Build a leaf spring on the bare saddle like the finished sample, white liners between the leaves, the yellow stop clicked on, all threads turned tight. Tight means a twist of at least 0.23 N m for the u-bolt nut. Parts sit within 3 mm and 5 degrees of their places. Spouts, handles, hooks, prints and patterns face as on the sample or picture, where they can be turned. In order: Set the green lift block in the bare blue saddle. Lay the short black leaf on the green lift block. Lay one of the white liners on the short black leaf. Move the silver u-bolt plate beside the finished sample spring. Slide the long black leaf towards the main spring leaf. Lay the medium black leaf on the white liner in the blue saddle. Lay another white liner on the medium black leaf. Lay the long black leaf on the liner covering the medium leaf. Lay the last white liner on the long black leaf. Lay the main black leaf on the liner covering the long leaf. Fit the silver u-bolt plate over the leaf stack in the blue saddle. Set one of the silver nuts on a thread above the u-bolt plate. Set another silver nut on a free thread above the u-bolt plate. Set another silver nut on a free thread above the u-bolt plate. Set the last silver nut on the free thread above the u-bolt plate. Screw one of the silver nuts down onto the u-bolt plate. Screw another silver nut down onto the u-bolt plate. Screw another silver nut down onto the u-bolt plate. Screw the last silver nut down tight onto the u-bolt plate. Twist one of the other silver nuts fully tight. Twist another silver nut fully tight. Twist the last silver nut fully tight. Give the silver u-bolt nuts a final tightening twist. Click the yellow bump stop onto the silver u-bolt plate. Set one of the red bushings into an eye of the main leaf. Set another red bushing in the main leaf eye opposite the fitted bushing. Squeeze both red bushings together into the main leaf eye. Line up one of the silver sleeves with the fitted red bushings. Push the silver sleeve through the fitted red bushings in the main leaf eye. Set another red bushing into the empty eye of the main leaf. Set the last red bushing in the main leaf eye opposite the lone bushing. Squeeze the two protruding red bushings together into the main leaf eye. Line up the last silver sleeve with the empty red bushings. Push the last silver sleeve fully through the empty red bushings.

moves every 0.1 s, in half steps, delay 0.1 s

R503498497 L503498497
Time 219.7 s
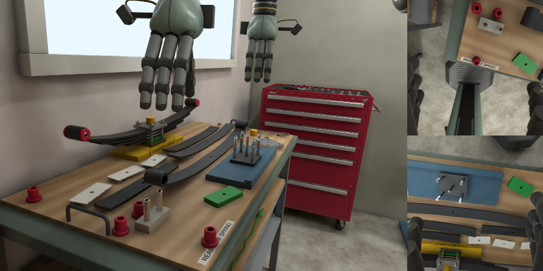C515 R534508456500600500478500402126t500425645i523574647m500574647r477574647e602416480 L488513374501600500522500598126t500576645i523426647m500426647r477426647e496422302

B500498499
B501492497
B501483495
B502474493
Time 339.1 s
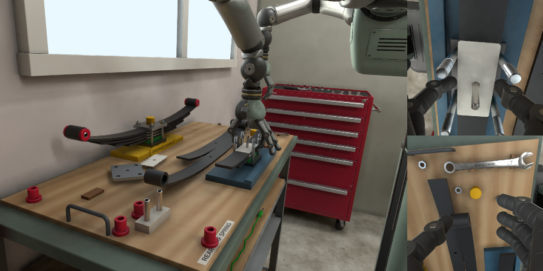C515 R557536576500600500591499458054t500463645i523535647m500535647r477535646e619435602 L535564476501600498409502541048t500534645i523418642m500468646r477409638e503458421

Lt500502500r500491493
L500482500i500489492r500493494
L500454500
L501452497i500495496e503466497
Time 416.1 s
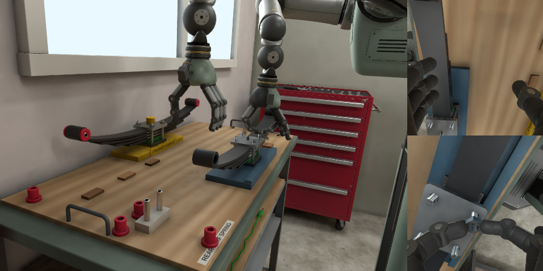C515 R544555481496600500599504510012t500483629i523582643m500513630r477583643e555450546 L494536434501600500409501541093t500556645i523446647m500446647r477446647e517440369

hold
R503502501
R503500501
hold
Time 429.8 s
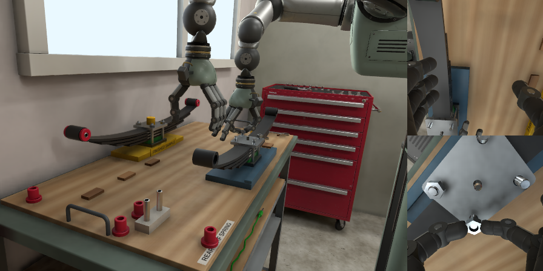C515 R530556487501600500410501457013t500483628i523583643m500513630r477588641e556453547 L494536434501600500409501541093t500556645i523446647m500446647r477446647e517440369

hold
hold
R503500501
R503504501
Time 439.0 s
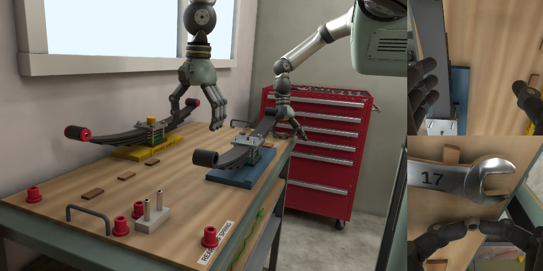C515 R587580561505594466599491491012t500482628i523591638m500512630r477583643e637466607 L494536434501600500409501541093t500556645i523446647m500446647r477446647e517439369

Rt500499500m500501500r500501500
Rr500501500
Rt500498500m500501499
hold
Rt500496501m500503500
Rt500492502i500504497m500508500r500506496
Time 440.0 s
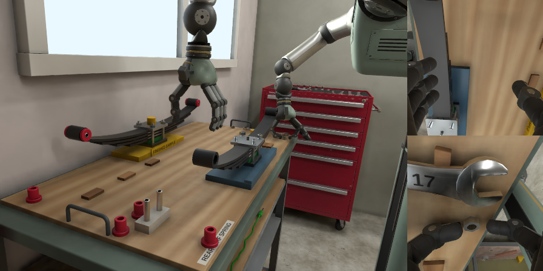C515 R588580560505594465599491491027t500476627i523596635m500521630r477595635e638466607 L494536434501600500409501541093t500556645i523446647m500446647r477446647e517439369

Ri500504497r500506495
R500502500507500501500t500494504i500504496
R499502498516500502500t500494504
R501500497525500502500t500495504i500503497e487508499
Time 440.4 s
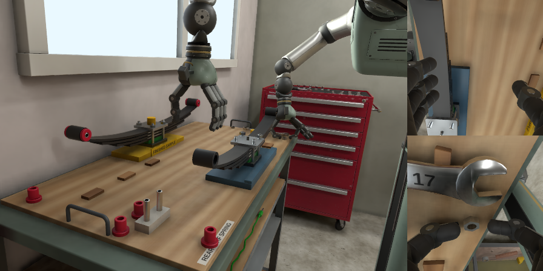C515 R588580561505595469599492490029t500474628i523600631m500521630r477602629e637465607 L494536434501600500409501541093t500556645i523446647m500446647r477446647e517439370

R499500498530498504500t500495504
R499498498533498505500
R499498498531498506500t500497503
R501498497521498504500t500499502
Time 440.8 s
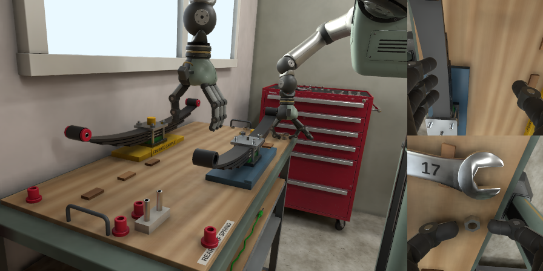C515 R587579561501600491599498490032t500471630i523602629m500521630r477602629e632467607 L494536434501600500409501541093t500556645i523446647m500446647r477446647e517440369

R502498499514500502500t500500501
Rt500501500
R502498499t500502499
Rt500503498
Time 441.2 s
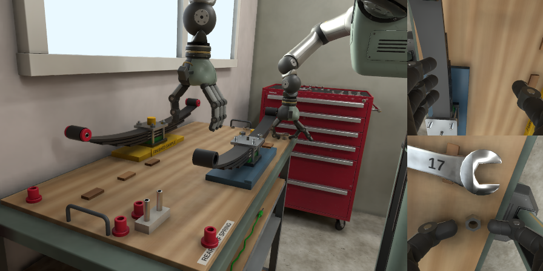C515 R587579561500600500599500490032t500472631i523602629m500521630r477602629e630467607 L494536434501600500409501541093t500556645i523446647m500446647r477446647e517440369

Rt500504498
R500500500t500505498
R500506500
R500512500
R500510500
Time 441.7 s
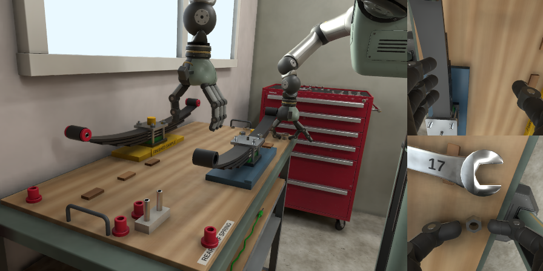C515 R587580561500600500599500490027t500477628i523602629m500521630r477602629e629468607 L494536434501600500409501541093t500556645i523446647m500446647r477446647e517440369

Rt500498501
Rt500500501i500498502m500496499r500498502
Rt500501500i500494505m500495499r500495505
Rr500494505
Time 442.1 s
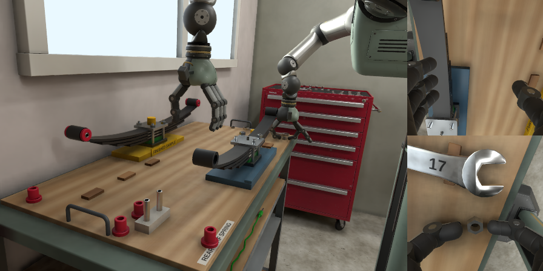C515 R586581561499600500599501490024t500477627i523601631m500519629r477601631e629468607 L494536434501600500409501541093t500556645i523446647m500446647r477446647e517440369

Rt500502501i500494505m500497500r500494505
Rt500502501i500494505m500497500r500494505
Ri500493505r500493505
Rt500502500i500493505m500497500
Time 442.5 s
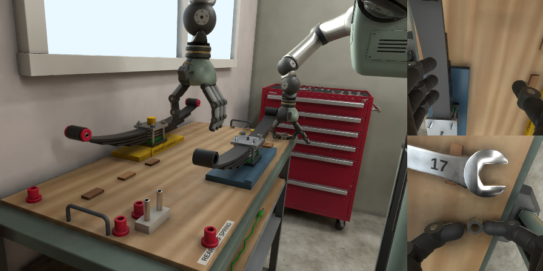C515 R586581561499600500599501490019t500479627i523593637m500515628r477594637e629468607 L494536434501600500409501541093t500556645i523446647m500446647r477446647e517440369

Ri500497502m500499500r500497502
Rt500500501i500504497m500502501r500505496
Rt500498502i500511492m500506502r500510492
Rt500497502i500511491m500507502r500510492
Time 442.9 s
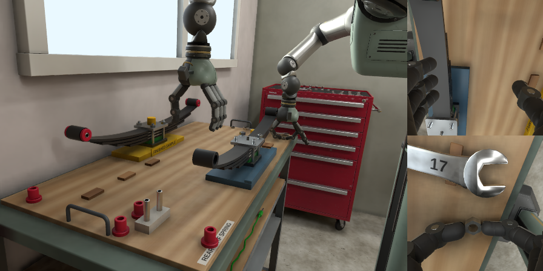C515 R586581561499600500599501490018t500480627i523594636m500515628r477594636e629468607 L494536434501600500409501541093t500556645i523446647m500446647r477446647e517440369

Ri500508493m500507502r500508493
R506504499t500496503m500507503
Rt500496503i500504496m500506503
Rt500496503i500504496m500506503
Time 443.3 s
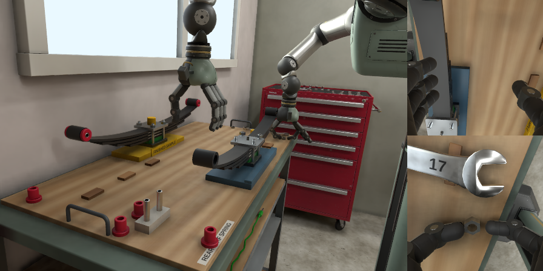C515 R587581561499600500599501490023t500479628i523598633m500520629r477602629e629468607 L494536434501600500409501541093t500556645i523446647m500446647r477446647e517440369

Rt500496503m500506503
Rt500495503m500506503
hold
Ri500504496m500506504
Rt500495504
R504498500
R504486500
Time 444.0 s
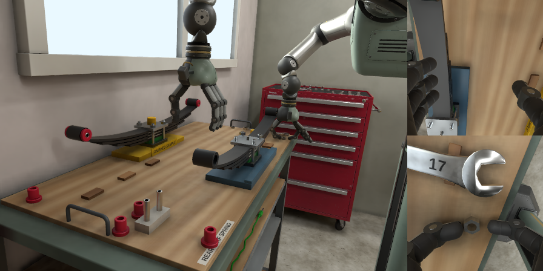C515 R587580561500600500599500490029t500476630i523598633m500523631r477602629e629468607 L494536434501600500409501541093t500556645i523446647m500446647r477446647e517440369

R502470499499504498500i500504496
R502454499500508500500t500501499m500498499
R504454500500520500500t500503498m500496498
R505468502502540499500t500503498m500496498
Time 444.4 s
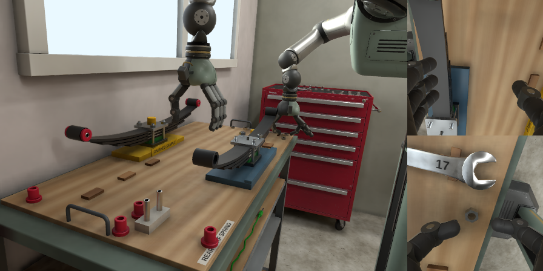C515 R587572561500600500598500482032t500475630i523598633m500524632r477602629e632465607 L494536435501600500409501541093t500556645i523446647m500446647r477446647e517440369

R504484505502558499500i500504496
R502496505500568500500
R504502505500572500500
R504502505500576500500
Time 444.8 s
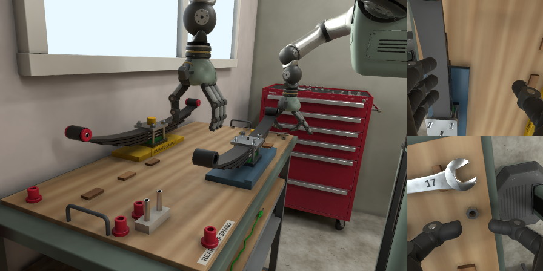C515 R588570562500600500578500437028t500476629i523597634m500522631r477602629e635465607 L494536435501600500409501541093t500556645i523446647m500446647r477446647e517440369

R504500505500576500500e505496502
R504500505500576500500i500504496
R505500506500576500500
R505502506502574499500
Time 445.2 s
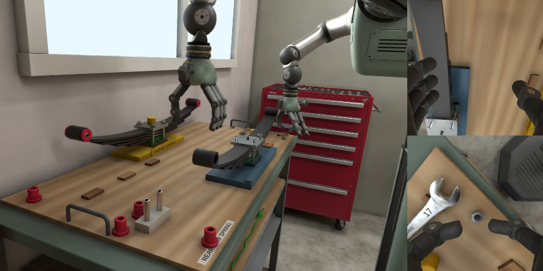C515 R588571564500600499530499405028t500477629i523597634m500522631r477602629e637465607 L494536434501600500409501541093t500556645i523446647m500446647r477446647e517440369

R505502506503574501500
R504502505501576502500i500504497
R504500505500576500500e504500500
R504500505500574500500
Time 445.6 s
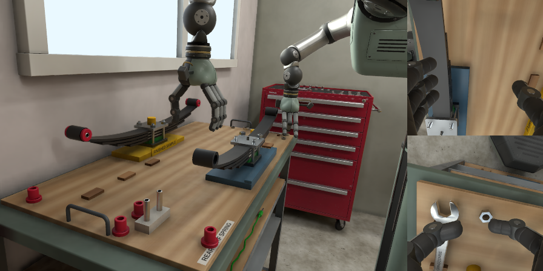C515 R589571565500600500474500404028t500477629i523598633m500522631r477602629e639466607 L494536435501600500409501541093t500556645i523446647m500446647r477446647e517440369

R504500505500574500500i500504496
R504500505500576500500
R507502506500576500500i500504497e506500499
R505502506500576500500i500502498e504498500
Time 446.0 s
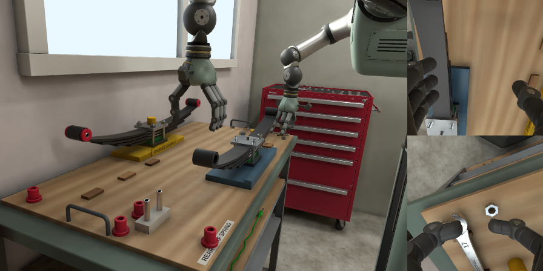C515 R590572566500600499425500434028t500477629i523599632m500522631r477602629e641466607 L494536435501600500409501541093t500556645i523446647m500446647r477446647e517440369

R504500505501576502500i500504497e504498498
R504500505502576499500
R504500505500570500500i500501499
R504500505500560500500
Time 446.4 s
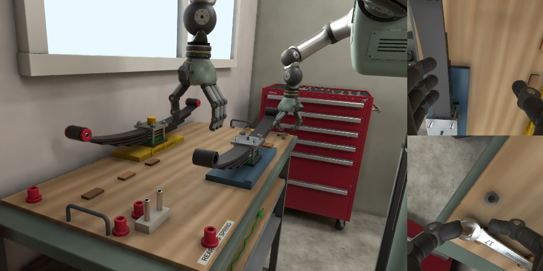C515 R590572568500600499401500485028t500477629i523602630m500522631r477602629e642466607 L494536434501600500409501541093t500556645i523446647m500446647r477446647e517440369

R503500503500546500500i500501499
R504500500500532500500
R503500501502518499500
hold
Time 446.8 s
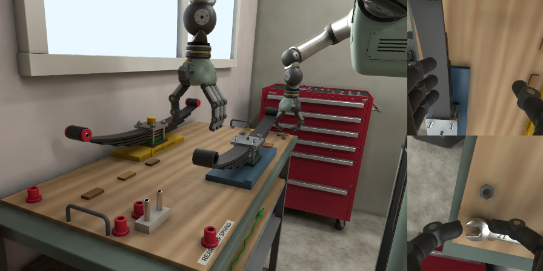C515 R591572568500600500401500511028t500477629i523601631m500522631r477602629e643466607 L494536435501600500409501541093t500556645i523446647m500446647r477446647e517440369

hold
hold
R493508490499500503500
R484520483499502503500
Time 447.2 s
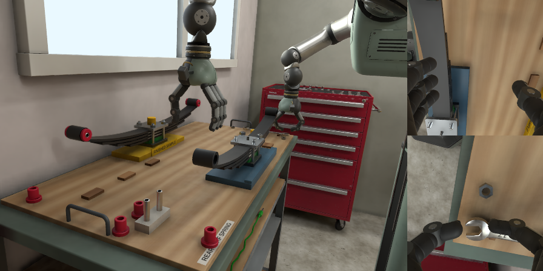C515 R590573568500600500401500511028t500477629i523601631m500522631r477602629e642467607 L494536435501600500409501541093t500556645i523446647m500446647r477446647e517440369

R482526480500502500500
R483526477500502500500
R488524479
R494520483e467508495
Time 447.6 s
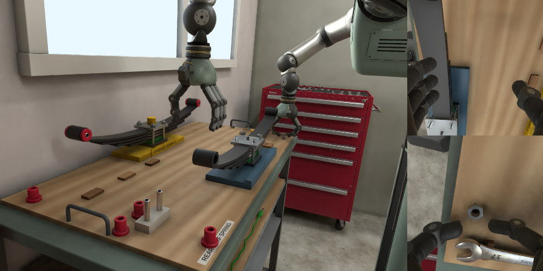C515 R586579563500600500401500513028t500477629i523601631m500522631r477602629e634470607 L494536435501600500409501541093t500556645i523446647m500446647r477446647e517440369

R497514488e477504497
R499506494
R500506496
Rt500502501m500497501
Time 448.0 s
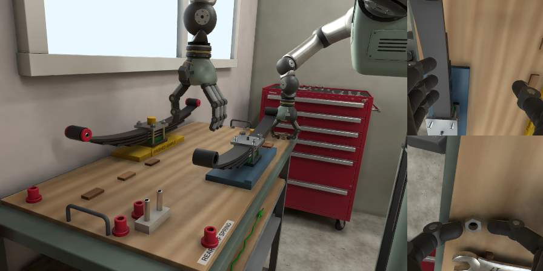C515 R585580562499600500401499513026t500477628i523601630m500521630r477602629e631471606 L494536434501600500409501541093t500556645i523446647m500446647r477446647e517440369

Rt500504501m500496501
R501506497
Rm500496501
Rt500503501m500496501
Rm500496501
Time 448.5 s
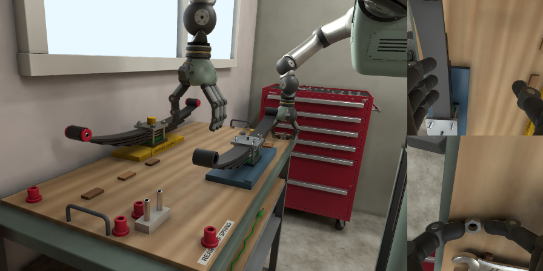C515 R585580562499600500401499513019t500480628i523601630m500517630r477602629e631471606 L494536434501600500409501541093t500556645i523446647m500446647r477446647e517440369

Rt500503501m500496501
Rt500503501m500496501
Rt500499500i500501499m500499500
Rt500501499i500499500m500497498r500499502
Ri500496503m500496498r500496503
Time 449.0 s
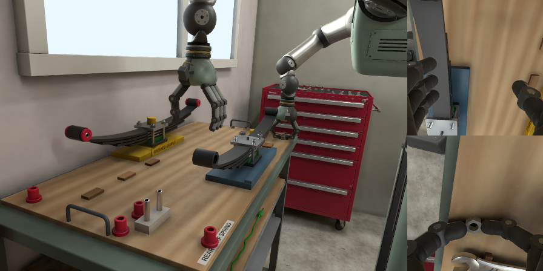C515 R585580562499600500401499513014t500481628i523601630m500513630r477602629e631471606 L494536434501600500409501541093t500556645i523446647m500446647r477446647e517440369

Rt500503500i500494505r500494505
Ri500493506r500494505
Rr500494505
Ri500493505m500496499r500494505
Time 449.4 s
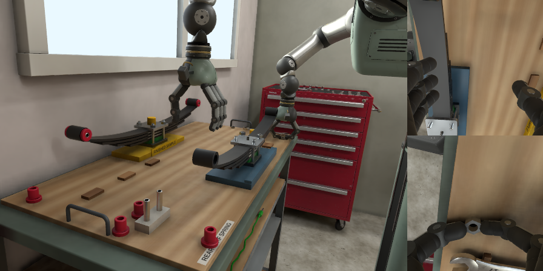C515 R585580562498600500401498513013t500482628i523599633m500513630r477599632e632471606 L494536434501600500409501541093t500556645i523446647m500446647r477446647e517440369

hold
Ri500493505r500494505
R507504501
R509500505
